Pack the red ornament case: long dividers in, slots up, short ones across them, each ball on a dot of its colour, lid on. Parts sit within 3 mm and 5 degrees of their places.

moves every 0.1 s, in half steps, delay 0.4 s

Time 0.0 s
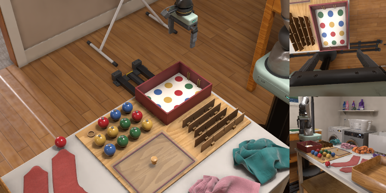C546 R531751575500600500434500575110e617664586

hold
B500497500
B500488500
B500476500
B500464500
B500455501
B500447501
B500441501
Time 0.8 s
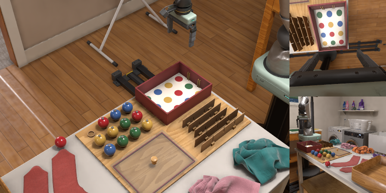C546 R528751579500600500434500575110e614664590

B500437500
B499437500
B499438501
B500441501
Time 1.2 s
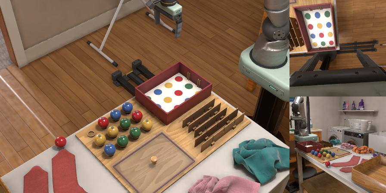C546 R513751596500600500434500575110e598664607

B500446501
B500454500
B500463500
B500473500
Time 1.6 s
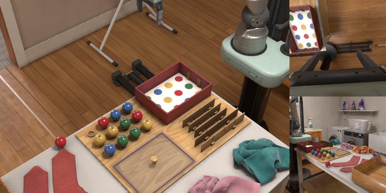C546 R495751617500600500434500575110e580664628

B500485500
hold
hold
hold
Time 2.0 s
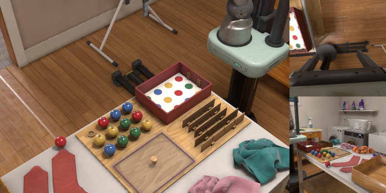C546 R483751630500600500434500575110e569664641

hold
hold
R509506486500500500460
R520512471500500500460
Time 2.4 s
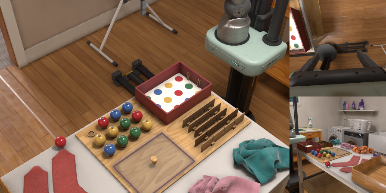C546 R483751630500600500434500575110e568664641

R538518449500500500460
R549526432500500500460
R558530420500500500460
R558532418500500500486
R559532416
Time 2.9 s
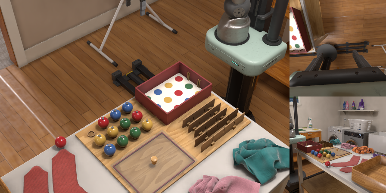C546 R486753626500600500434500575061e571664640

R559534416
R561534415
R561532417
R561532417
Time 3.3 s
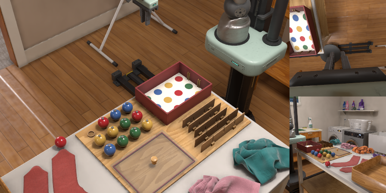C546 R498760608500600500434500575018e576663637

R559534414
R559534414
R559534416
R561532417
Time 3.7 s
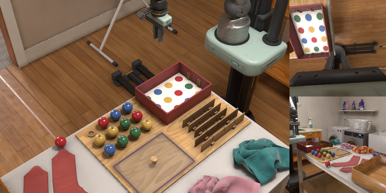C546 R512767590500600500434499575018e576663633

R561532417
R559532414
R559534414
R559534416
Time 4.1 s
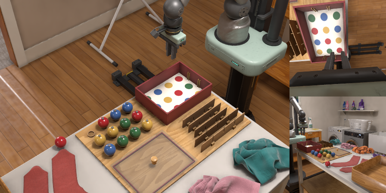C546 R525775571500600501434499575018e573665626

R561532417
R561532417e483528442
R561534415
R559534416
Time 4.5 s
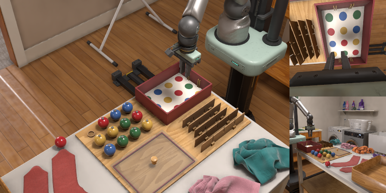C546 R539782552500600500434500575018e569669615

R561532417
R556532419
R551530426
R539522443
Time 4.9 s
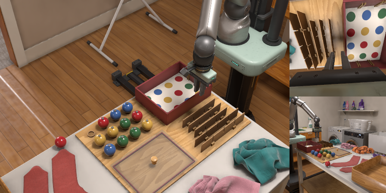C546 R552790533500600501434500575018e566676600

R526514464
R512506483
hold
hold
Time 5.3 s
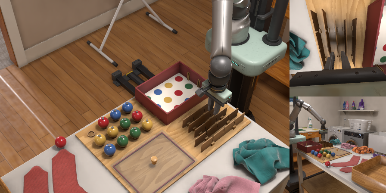C546 R564796516500600501434499575018e568684587

hold
R502512501
R502524501
R500538500
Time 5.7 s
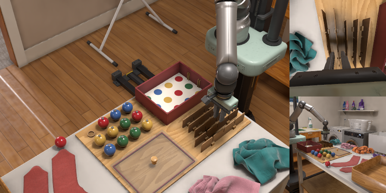C546 R567797513500600500434500575018e569685585

R499548502
R500542500
R500528500
R500512500
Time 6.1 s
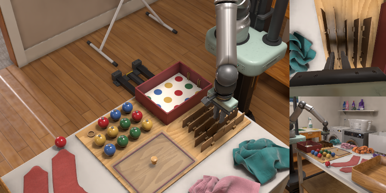C546 R567801513500600500434500575018e568687583

R500504500
hold
hold
hold
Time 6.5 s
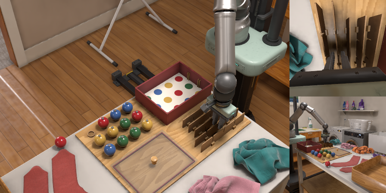C546 R567809513500600500434500575018e568690580

R500500500500500500482
hold
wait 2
R500496500
R500484500
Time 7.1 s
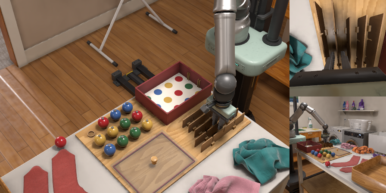C546 R567809513500600500434500575002e568690580

R500466500
R500436500
R495414503
R480418523
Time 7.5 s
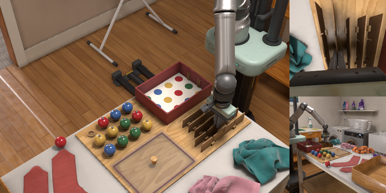C546 R567808513500600500434500575002e568689581

R460438546
R443466566501500498500e481468559
R433488577503500497500
R427498581
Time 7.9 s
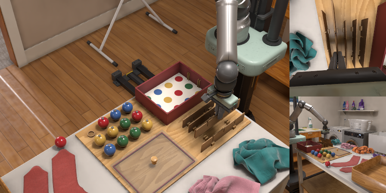C546 R565792515500600500434500575002e570681589

R429498582
R429498584503500499500
R427498583
R427498581
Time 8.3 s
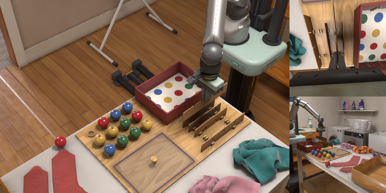C546 R551787531501600501434500575002e566675602

R429498582503500499500
R430498578
R437500572
R457510549
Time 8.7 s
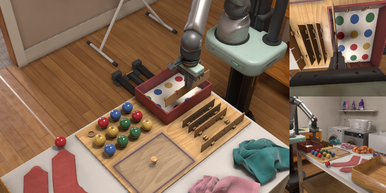C546 R533786552502600502434500575002e563671613

R477518526
R491514510
hold
hold
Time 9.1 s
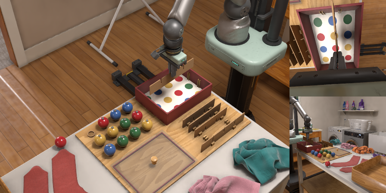C546 R522787564503600502434500575002e560670619

hold
hold
R501500498501500498500
hold
hold
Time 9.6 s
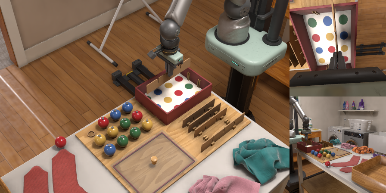C546 R520789566503600503434500575002e559671619

hold
R500510500
R498518499499500502500
R497516497
R497510497
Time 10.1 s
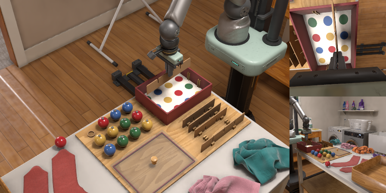C546 R520789565503600503434500575002e559671619

R498514499497500503500
R502520501494500506500
R502530501
R502538501
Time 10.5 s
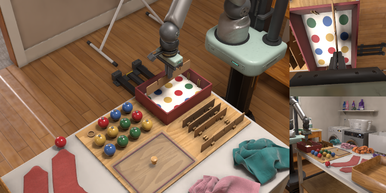C546 R520792565503600503434500575002e557672617

R499544502
R502544501e473520487
R500540500
R500530500
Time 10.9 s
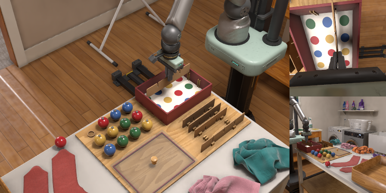C546 R520798565500600500434500575002e556674616

R500516500
hold
R500502500
hold
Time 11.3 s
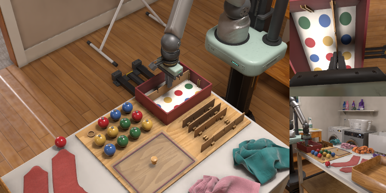C546 R520807565500600500434500575002e551678613

R500502500500500500516
hold
hold
hold
R500498500
